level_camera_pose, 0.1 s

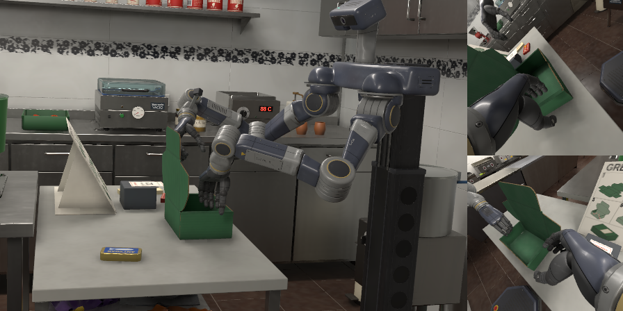R -116 337 2166, 55 69 -47, -76 17 -63, 58, tips 15 11 124, 21 83 126, 4 83 125, -13 84 122, -27 86 109. L -20 446 1846, 0 100 0, 25 0 -97, 58, tips 15 -11 124, 21 -84 125, 4 -84 125, -12 -84 122, -27 -86 109. Base. Camera 544, 1 16 99, 100 -5 0
R471584791555569453424517437058t500500500i500500500m500500500r500500500l500500500 L495611711500600500525500403058t500500500i500500500m500500500r500500500l500500500 B500500500

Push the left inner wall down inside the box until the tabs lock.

R471584791555570453424517437058 L494609706500600500525500403058r500499499
